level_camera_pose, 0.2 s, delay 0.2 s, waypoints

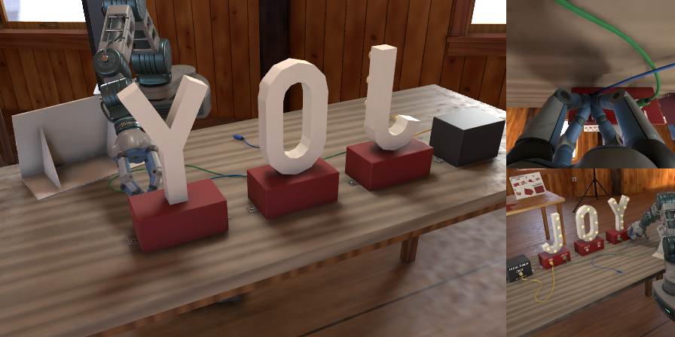R -261 548 911, 28 72 -63, 85 -49 -18, 2, tips 0 -11 156, 11 0 156, 0 10 156, -11 0 156. Base. Camera 599, -1 47 88, 100 3 0
R435637478528572437585451482002t500500500i500500500m500500500r500500500 B500500500

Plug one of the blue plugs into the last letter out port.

R436637476529571436585450483000t500503499i495500498m500495498r505500498 B500500501
